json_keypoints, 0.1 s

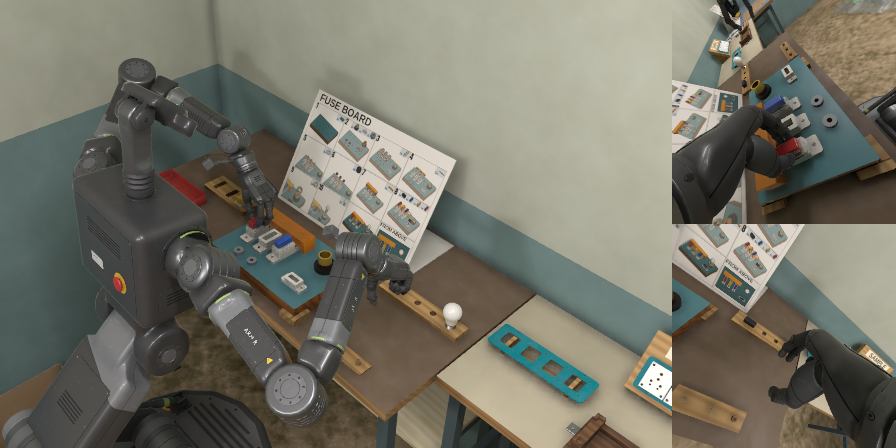R 358 -417 171, 0 1 -100, 100 -1 0, 49, tips 15 14 124, 24 79 126, 6 79 126, -10 40 66, -21 39 60. L 371 67 89, -6 0 -100, -7 100 1, 15, tips 15 -30 124, 24 -59 126, 7 -60 125, -10 -43 56, -22 -42 51. Base. Camera -507 -1193 1272, 53 58 -62, 74 -67 1
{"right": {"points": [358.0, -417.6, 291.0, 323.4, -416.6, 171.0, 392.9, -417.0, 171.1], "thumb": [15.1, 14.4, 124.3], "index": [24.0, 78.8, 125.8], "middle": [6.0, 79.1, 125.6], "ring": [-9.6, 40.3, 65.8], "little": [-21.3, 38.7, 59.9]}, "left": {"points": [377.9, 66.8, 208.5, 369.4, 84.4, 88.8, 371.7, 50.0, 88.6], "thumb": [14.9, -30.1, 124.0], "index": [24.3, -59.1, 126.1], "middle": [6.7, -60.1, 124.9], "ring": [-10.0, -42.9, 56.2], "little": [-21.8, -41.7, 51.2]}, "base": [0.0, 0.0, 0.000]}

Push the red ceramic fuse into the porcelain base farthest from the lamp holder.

{"right": {"points": [357.8, -417.5, 290.9, 323.4, -416.6, 170.8, 392.8, -417.0, 171.0], "thumb": [15.3, 14.1, 124.3], "index": [23.9, 78.4, 125.7], "ring": [-9.7, 40.4, 65.3], "little": [-21.1, 38.6, 60.0]}, "left": {"points": [378.2, 67.0, 209.8, 370.2, 77.8, 90.1, 371.3, 57.4, 90.0], "thumb": [15.9, -41.1, 121.0], "index": [23.4, -52.1, 124.1], "middle": [5.7, -54.1, 122.9], "ring": [-10.2, -42.8, 55.9], "little": [-21.2, -40.8, 51.8]}, "base": [-0.1, 0.0, 0.000]}
